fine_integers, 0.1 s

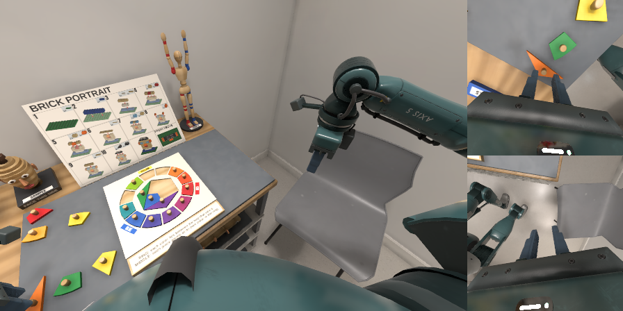R 352 -291 205, 0 0 -100, 71 -70 0, 28. L 258 400 68, -1 0 -100, -71 -71 1, 28. Base. Camera 108 -20 534, 69 -17 -71, -24 -97 0
35216,-29081,20506,-28946,-12086,20,2803,25803,39993,6799,28945,-12028,-184,2831,0,0,0

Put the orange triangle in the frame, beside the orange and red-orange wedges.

35214,-29079,20505,-28945,-12086,21,2803,25804,39992,6299,28948,-12019,-189,2831,1,0,0
